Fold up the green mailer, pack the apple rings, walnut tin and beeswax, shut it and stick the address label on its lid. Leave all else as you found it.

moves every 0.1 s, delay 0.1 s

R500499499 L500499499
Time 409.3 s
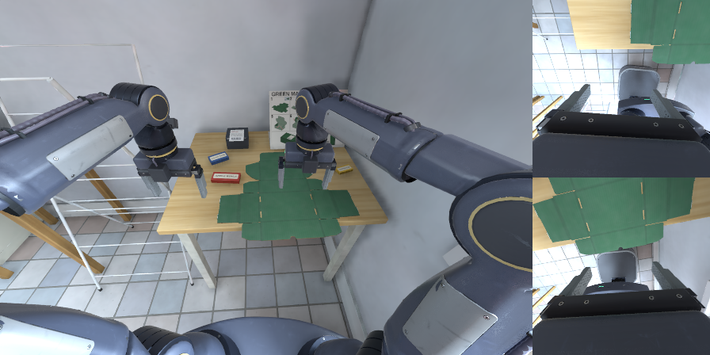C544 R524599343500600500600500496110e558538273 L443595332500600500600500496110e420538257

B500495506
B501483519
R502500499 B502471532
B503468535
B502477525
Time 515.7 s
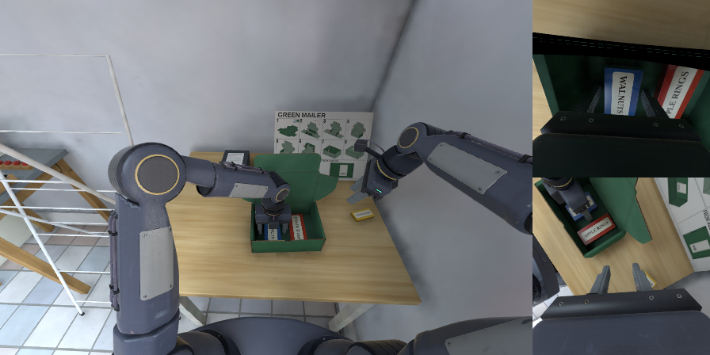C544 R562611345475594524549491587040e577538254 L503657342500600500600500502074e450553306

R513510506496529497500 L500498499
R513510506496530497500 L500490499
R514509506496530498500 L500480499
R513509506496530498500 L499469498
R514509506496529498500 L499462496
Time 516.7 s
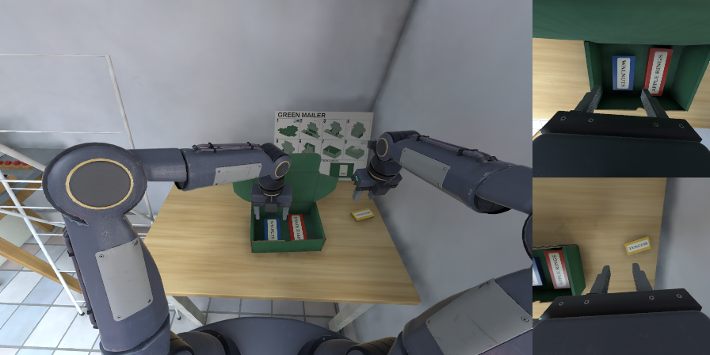C544 R577622352506598518600494500040e574539266 L501630340501600503600499492074e443545295

R511509505498530504508 L478483500507528496492
R511510505498529504500 L477483499508529497500
R511509505498529504504 L478484499508529497495
R511509505497529504500 L478484499508529497500
R511509505497529504504 L479484499507528497496
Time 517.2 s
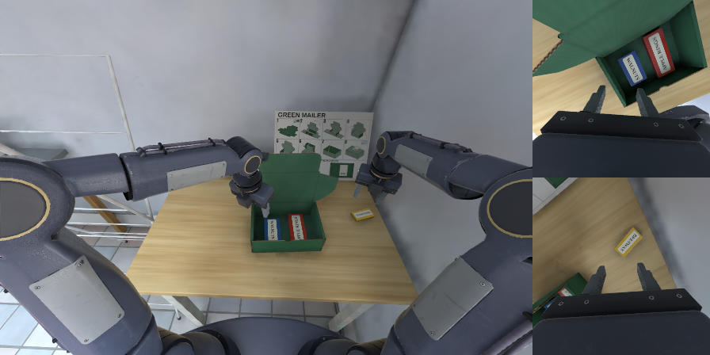C544 R583627355506599510586500449057e572541275 L490621340512598514583498444056e429541282

R510510505498529503500 L479483498507528497500
R511510506498529503504 L479483498507529497495
R511509506498529504500 L478483498508529497500
R511509506498529504503 L478483498508530497496
R509508504498525503500 L479483498508529497500
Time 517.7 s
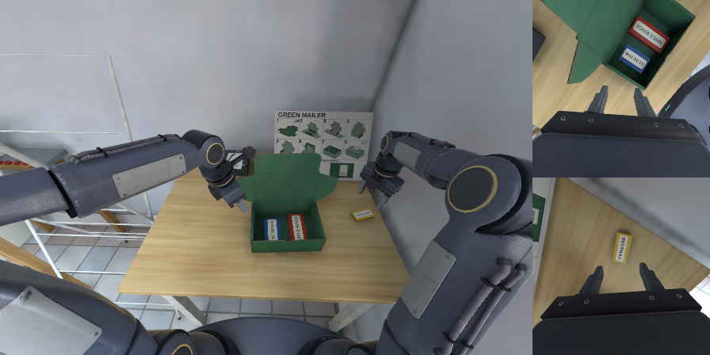C544 R589632359502600502548501412068e570545285 L479613340526595517544504410043e420540269

R506506503498519502500 L479483498508528497497
R503503501499510501500 L482486497506524497500
L486489497505519498500
L492494498503512499500
R500499499
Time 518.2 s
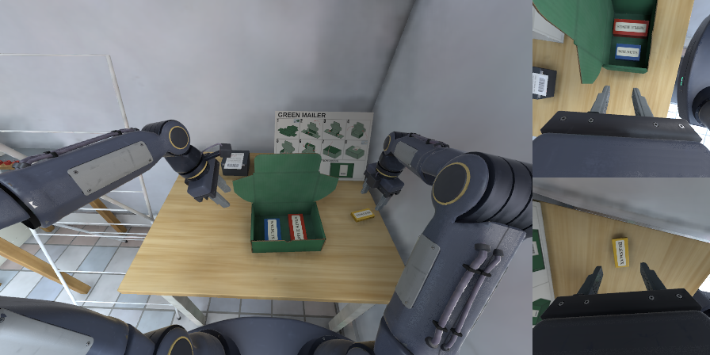C544 R591635360500600500526500404068e570548290 L470606339537592514504514401040e419539259

R500499499500500500500
hold
R500501499
R500508500
R501517500
R501528499
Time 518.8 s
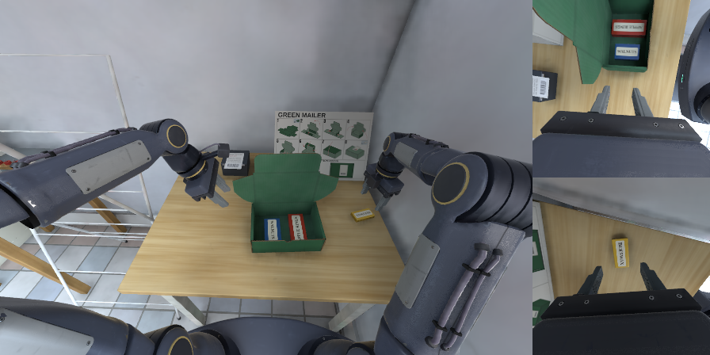C544 R591636360500600500526500404068e570548291 L470606339537592514502514401040e419539259

R501536499
R501537499
R501533499
R500525499
R500517499
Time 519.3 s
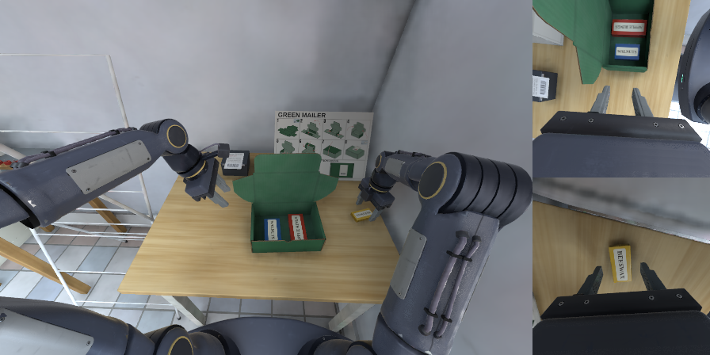C544 R592653360500600499527499404068e571553297 L470606339537592514502514401040e418539259

R499508499
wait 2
R500499499500500500461
hold
R500499500
hold
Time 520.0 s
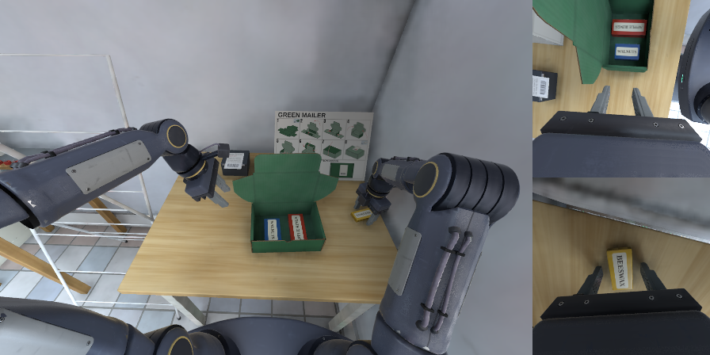C544 R592658360500600500526500404068e571554299 L470606339537592514502514401040e418539259

hold
R500499499
hold
hold
hold
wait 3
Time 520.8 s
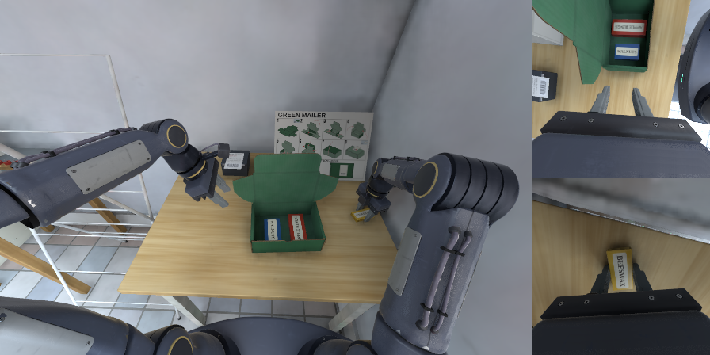C544 R592658360500600500526499404039e571554299 L470606339537592514502514401040e418539259

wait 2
R500487499
R500472499
R499456499
R496450496500499500500
R487452486500493500500
